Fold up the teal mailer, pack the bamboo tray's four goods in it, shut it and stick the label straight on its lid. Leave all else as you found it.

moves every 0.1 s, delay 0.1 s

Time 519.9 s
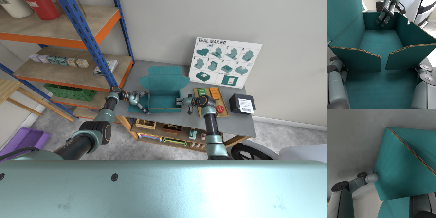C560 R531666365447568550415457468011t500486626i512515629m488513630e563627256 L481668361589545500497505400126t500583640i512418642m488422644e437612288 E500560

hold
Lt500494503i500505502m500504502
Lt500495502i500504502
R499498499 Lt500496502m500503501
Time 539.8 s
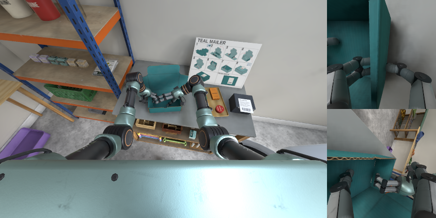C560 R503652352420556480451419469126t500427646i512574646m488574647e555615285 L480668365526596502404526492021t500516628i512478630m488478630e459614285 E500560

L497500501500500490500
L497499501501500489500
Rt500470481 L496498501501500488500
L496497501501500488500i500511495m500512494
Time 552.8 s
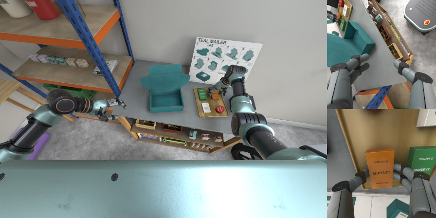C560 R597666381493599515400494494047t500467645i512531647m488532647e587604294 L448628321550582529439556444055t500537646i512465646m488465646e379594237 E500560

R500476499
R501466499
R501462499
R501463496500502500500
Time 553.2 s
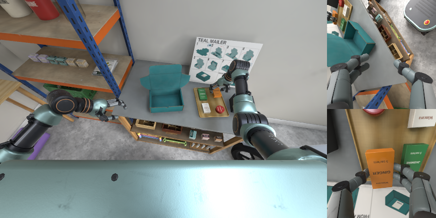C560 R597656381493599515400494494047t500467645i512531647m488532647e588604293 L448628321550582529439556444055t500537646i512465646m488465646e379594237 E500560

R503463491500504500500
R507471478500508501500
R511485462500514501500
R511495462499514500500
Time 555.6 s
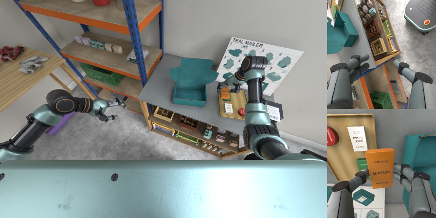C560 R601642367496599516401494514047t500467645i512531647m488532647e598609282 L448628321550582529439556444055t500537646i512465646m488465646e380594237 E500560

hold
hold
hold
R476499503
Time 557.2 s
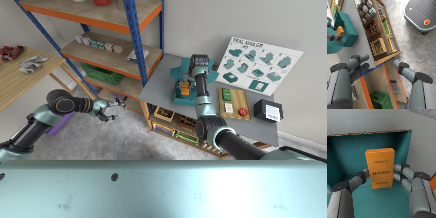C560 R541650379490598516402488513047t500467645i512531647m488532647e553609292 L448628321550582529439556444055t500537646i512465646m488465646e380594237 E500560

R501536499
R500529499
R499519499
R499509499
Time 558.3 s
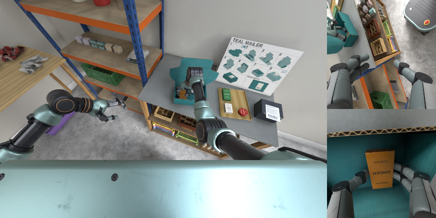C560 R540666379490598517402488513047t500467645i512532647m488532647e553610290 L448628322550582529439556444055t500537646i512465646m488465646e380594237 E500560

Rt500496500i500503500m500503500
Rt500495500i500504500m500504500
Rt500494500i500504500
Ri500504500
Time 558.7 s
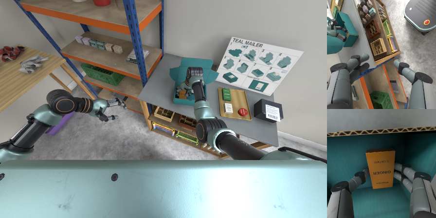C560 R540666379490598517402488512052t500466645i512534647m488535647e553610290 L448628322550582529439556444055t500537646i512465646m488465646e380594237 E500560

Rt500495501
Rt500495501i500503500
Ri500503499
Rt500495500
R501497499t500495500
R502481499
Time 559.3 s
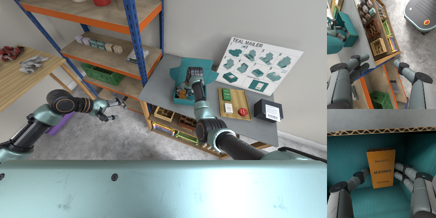C560 R540665379490598517402488512057t500463645i512537647m488537647e553610290 L448628322550582529439556444055t500537646i512465646m488465646e380594237 E500560

R504463499t500499500i500501500
R505453499t500502500i500499500
R509455497t500503500
R527467493500500498500
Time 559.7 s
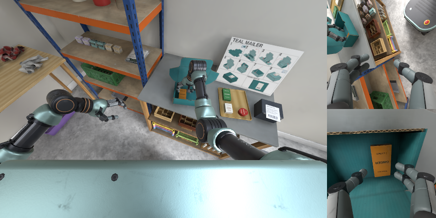C560 R541653379490598517402488513062t500459645i512539646m488537647e553610290 L448628321550582529439556444055t500537646i512465646m488465646e380594237 E500560

R547480490500501497500
R561491487499501497500
R565497486499501497500
R564498486499501496500
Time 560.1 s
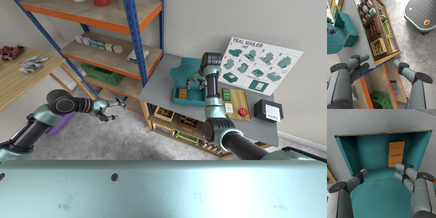C560 R559643375493598517401491513060t500461645i512538646m488537647e564611290 L448628321550582529439556444055t500537646i512465646m488465646e380594237 E500560

R564498486499501496500
R565497487499501496500
R564498491500501497500
R564499500500501497500
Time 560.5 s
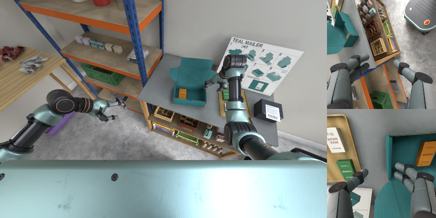C560 R586642370499599516401497515059t500461645i512538646m488537647e584612286 L448628321550582529439556444055t500537646i512465646m488465646e379594237 E500560

R562499511500501498500
R554498522500502499500
R548498527500502499500
R531498519
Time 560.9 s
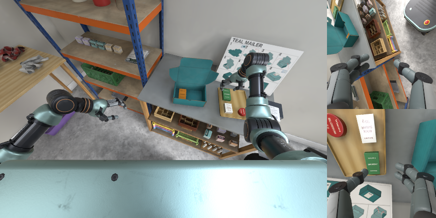C560 R612642375502599515401499517059t500461645i512538646m488537647e597603289 L448628322549582529439556444055t500537646i512465646m488465646e379594237 E500560

hold
hold
R499498499
hold
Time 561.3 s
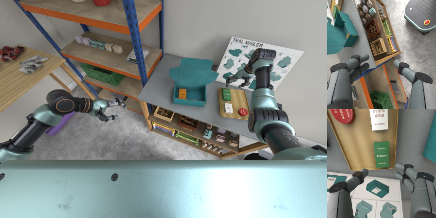C560 R620642379503599515402500518059t500461645i512538646m488537647e599597294 L448628321550582529439556444055t500537646i512465646m488465646e379594237 E500560

R499502500t500497500i500503500m500504499
R499517499t500495500i500504500m500505499
R500534498
R500542497m500503500
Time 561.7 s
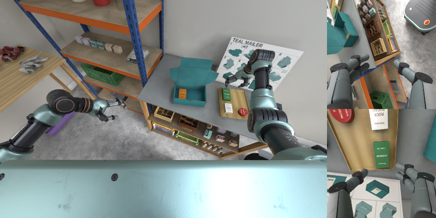C560 R620645380503599515402500518064t500459645i512540646m488540646e599597294 L448628321550582529439556444055t500537646i512465646m488465646e379594237 E500560

R500540498500499500500
R500534498
R500525499
R499513499
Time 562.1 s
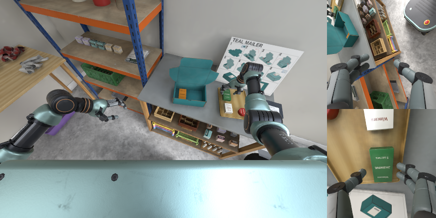C560 R620662379502599515401500517069t500457645i512542646m488542646e596599294 L448628321550582529439556444055t500537646i512465646m488465646e379594237 E500560

hold
hold
hold
hold
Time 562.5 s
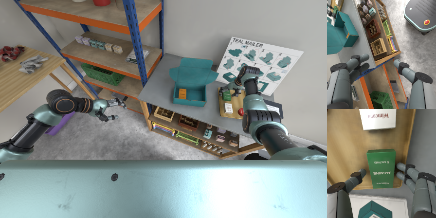C560 R620666379503599515401500517069t500457645i512542646m488542646e595599294 L448628321549582529439556444055t500537646i512465646m488465646e379594237 E500560

Rt500504500i500497500m500496500
Rt500505500i500495500m500495500
Rt500505500m500495500
Rt500505500i500495500m500495500
Rt500505500i500495500m500495500
Rt500505500i500495500m500495500
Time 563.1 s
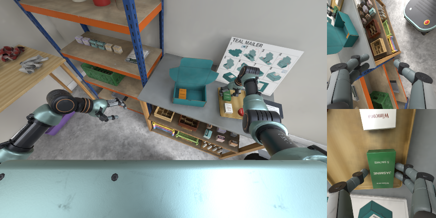C560 R620666379503599515401500517059t500462645i512537646m488538646e595599294 L448628321550582529439556444055t500537646i512465646m488465646e379594237 E500560

Rt500505500i500495500m500495500
Rt500505500i500495500m500495500
Rt500499500i500495500m500495500
Rt500502500i500499500m500499500
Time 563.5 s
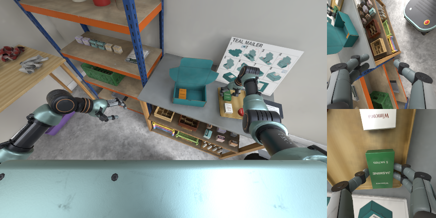C560 R620666379503599515401500517049t500466645i512532646m488533647e595599294 L448628321550582529439556444055t500537646i512465646m488465646e379594237 E500560

Rt500506499i500497499m500497499
Rt500511498i500496499m500496499
Ri500495499m500495499
Ri500493499m500493499
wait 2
R500497499
R500483499
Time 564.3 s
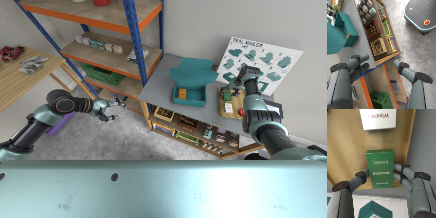C560 R620666379503599515401500517047t500468645i512532646m488532646e595599294 L448628321550582529439556444055t500537646i512465646m488465646e379594237 E500560

R500466499
R500457499
R498455497
R485462488
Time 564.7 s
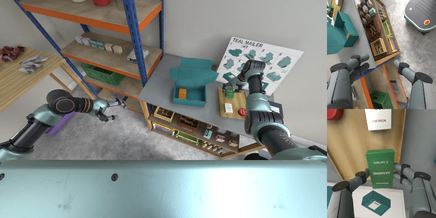C560 R620654379503599516401500517047t500468645i512532646m488532646e597599293 L448628321550582529439556444055t500537646i512465646m488465646e379594237 E500560

R467473478500499500500
R451486475
R442496478500498500500
R438501489
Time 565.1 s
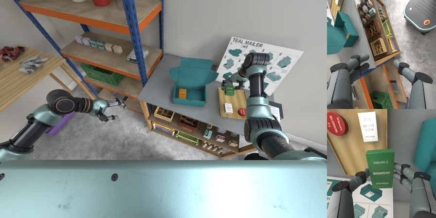C560 R607642372503599516401500516047t500468645i512532646m488532646e596606287 L448628321549582529439556444055t500537646i512465646m488465646e379594237 E500560

R439502500499499501500
R439502507499499501500
R441502511
R440502511500499500500
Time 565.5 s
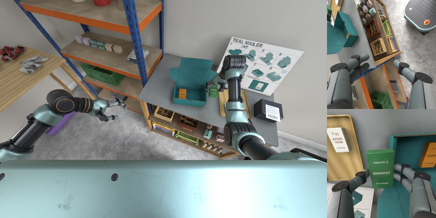C560 R581643371502599516401500514047t500468645i512532646m488532646e578612287 L448628322549582529439556444055t500537646i512465646m488465646e380594237 E500560

R445501510500498500500
R464500506
R487499502
hold
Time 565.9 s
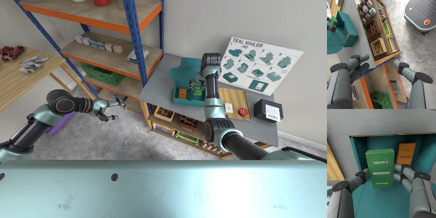C560 R559644375502599515401500512047t500468645i512532646m488532646e560611290 L448628321550582529439556444055t500537646i512465646m488465646e380594237 E500560

hold
hold
hold
R500513500
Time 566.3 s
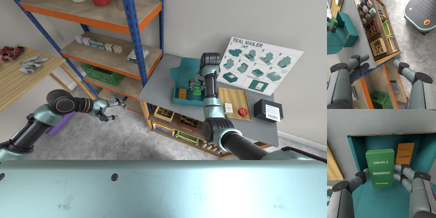C560 R559644375502599515401500512047t500468645i512532646m488532646e559611290 L448628321550582529439556444055t500537646i512465646m488465646e379594237 E500560

R500526501500501500500
R500531501
R499530501
R499528500
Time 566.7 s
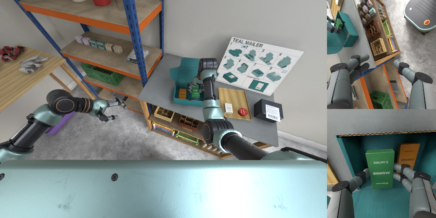C560 R559653376502599515401500513047t500468645i512532646m488532646e560612289 L448628321550582529439556444055t500537646i512465646m488465646e379594237 E500560

R499523500501501500500
R499518500
R499514499
R500507499
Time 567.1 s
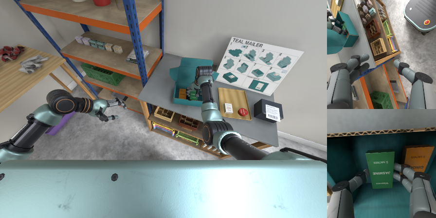C560 R558664376503599515401500514047t500468645i512532646m488532646e559613288 L448628321550582529439556444055t500537646i512465646m488465646e379594237 E500560

hold
hold
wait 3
R501500500
hold
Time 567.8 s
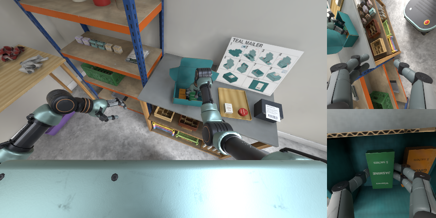C560 R558666376502599516401500514047t500468645i512532646m488532646e559613287 L448628321550582529439556444055t500537646i512465646m488465646e379594237 E500560

hold
R501499499
hold
Rt500504499i500497499m500496499
Rt500499500i500499500m500499500
Rt500498500i500502500m500502500
Rt500498500i500503500m500503500
Rt500497500i500504500m500505500
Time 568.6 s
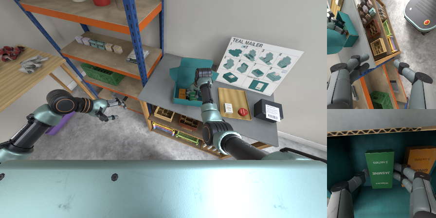C560 R558666376502599516401500514051t500465645i512533646m488533646e560613288 L448628321550582529439556444055t500537646i512465646m488465646e379594237 E500560

Rt500496500i500505500
hold
Rm500502500
hold
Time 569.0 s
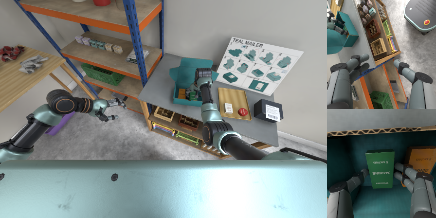C560 R558666376502599516401500514058t500462645i512537646m488537646e560613288 L448628321550582529439556444055t500537646i512465646m488465646e379594237 E500560

hold
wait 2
R501488499
R501468499
R502452499
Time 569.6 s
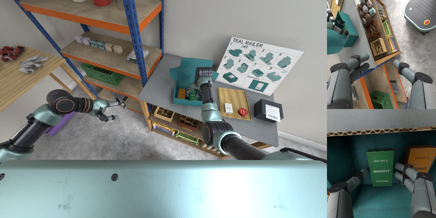C560 R558662376502599516401500514059t500461645i512538646m488538646e559613288 L448628321550582529439556444055t500537646i512465646m488465646e379594237 E500560

R505448498
R522459494500500501500
R548478487500500502500
R568491482500500502500
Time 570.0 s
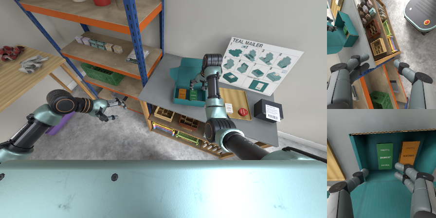C560 R565644375502599516401499514059t500461645i512538646m488538646e563611290 L448628321550582529439556444055t500537646i512465646m488465646e380594237 E500560

R572497481500500502500
R571497478500500502500
R566498473500501502500
R561498464
